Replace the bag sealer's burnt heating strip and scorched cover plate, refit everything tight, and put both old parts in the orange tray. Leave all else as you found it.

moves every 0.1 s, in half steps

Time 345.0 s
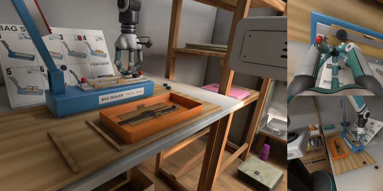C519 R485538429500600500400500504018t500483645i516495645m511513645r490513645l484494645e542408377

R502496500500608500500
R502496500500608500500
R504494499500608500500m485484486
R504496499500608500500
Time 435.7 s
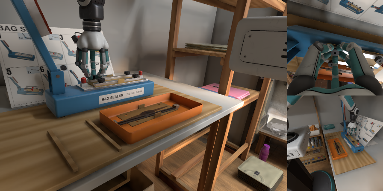C519 R457538405501600500600499500022t500480646i518495645m511516646r490515645l482493646e529414366

R506460499500498502500t500488500i511496500m508510500r492510500l488498500
R512448497500496502500t500488500i513495501m508511501r491512501l486497501
R526438496500490500500t500488500i513496501m508511501r491511501l487496501
R541432492500482500500t500489500i512496501m507510501r492510501l488496501
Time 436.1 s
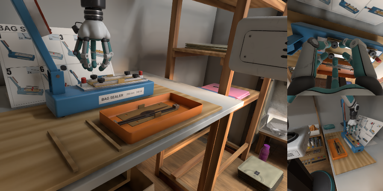C519 R459528404500600500600500504049t500467646i531490646m519526646r481526646l469490646e533407363

R563430487500474500500t500489501i512496501m507509501r493510501l489496501
R582432480500466500500t500489500i512496500m507510500r493510500l489496500
R593436477500462498500t500492500
R595438477500460498500
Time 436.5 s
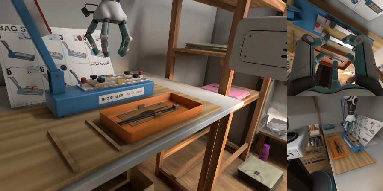C519 R475514400499600500596500527075t500454646i544486646m527537647r473537646l457486647e548393357

R586444481500462498500r499502500
R574450482500468498500
R554464487500478498500
R535478493498486499500
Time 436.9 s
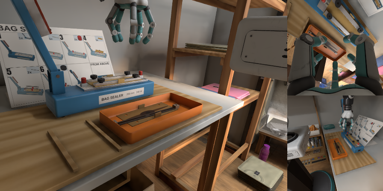C519 R490504397500600501587500549079t500452646i546485646m528539646r472539646l455485646e562385351

R518490498
R508496498500498500500
hold
hold
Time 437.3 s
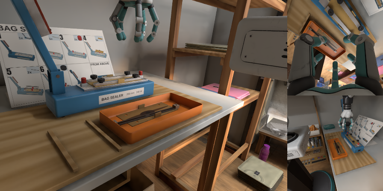C519 R492503397500600500586500551080t500452646i546485646m528539646r472539646l455485646e564384350

hold
hold
hold
hold
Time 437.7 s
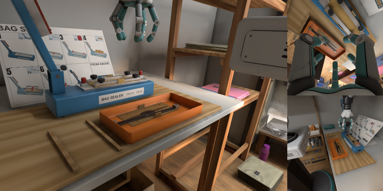C519 R492503397500600500586500551080t500452646i546485646m528539646r472539646l455485646e563384350

hold
hold
hold
hold
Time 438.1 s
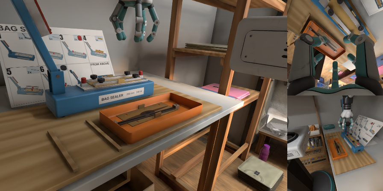C519 R492503397500600500586500551080t500452646i546485646m528539646r472539646l455485646e563384350

done
